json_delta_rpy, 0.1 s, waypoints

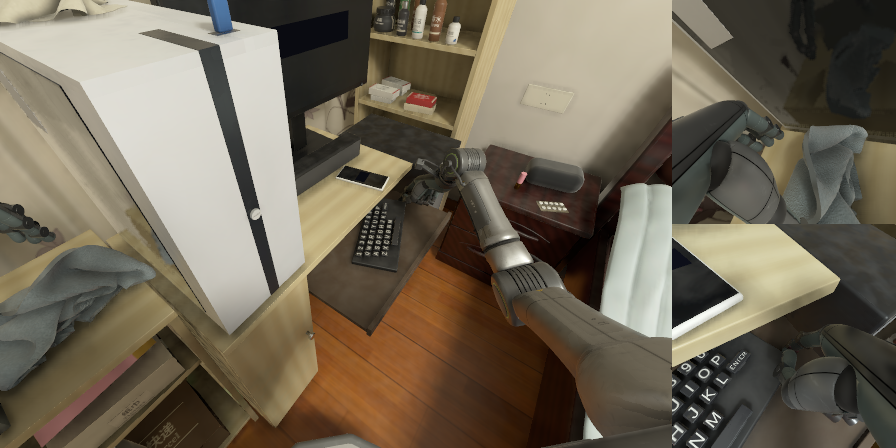R 768 -335 629, -17 36 -92, 95 -19 -25, 0, tips 39 93 112, 34 132 144, 6 48 76, -12 44 70, -26 45 65. L 443 406 913, 0 0 -100, -100 0 0, 114, tips 18 13 147, 25 -124 148, 5 -124 149, -15 -125 145, -33 -123 122. Head -8 45. Camera 136 -11 1250, 70 -10 -71, -14 -99 0

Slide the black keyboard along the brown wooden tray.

{"right": {"position": {"x": -60.8, "y": -0.8, "z": 4.3}, "rotation": {"roll": -3.2, "pitch": 2.3, "yaw": 4.3}, "thumb": {"thumb_x": -0.1, "thumb_y": 1.3, "thumb_z": -1.0}, "index": {"index_x": 0.1, "index_y": -2.1, "index_z": 0.9}, "middle": {"middle_x": 0.0, "middle_y": 0.0, "middle_z": -0.1}, "ring": {"ring_x": -0.1, "ring_y": 0.0, "ring_z": -0.1}, "little": {"little_x": 0.4, "little_y": -0.8, "little_z": 1.4}}, "left": {"position": {"x": -0.7, "y": -0.5, "z": 0.2}, "rotation": {"roll": 0.0, "pitch": -0.1, "yaw": 0.0}}}
